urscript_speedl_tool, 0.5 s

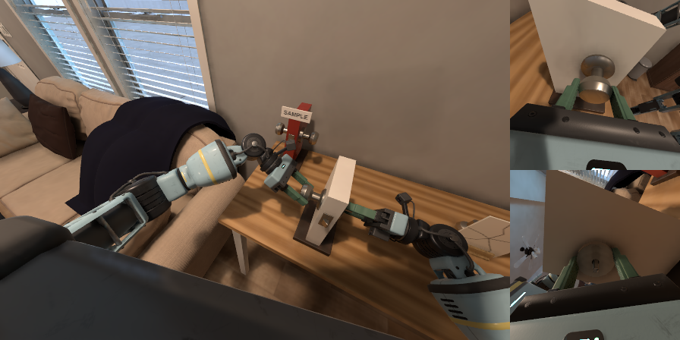R 244 405 257, -88 0 47, 24 86 45, 60. L 151 409 304, 76 48 -44, -48 -5 -88, 54. Base. Camera 576, 0 71 70, 100 0 0

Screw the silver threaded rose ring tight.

speedl(in_tool([-0.001, -0.001, 0.000, 0.00, 0.00, 2.10]), a=5) # right
rq_move(138) # right
speedl(in_tool([0.000, 0.000, 0.000, 0.00, 0.00, 0.00]), a=5) # left
rq_move(153) # left
set_base([0.000, 0.000, 0.000])
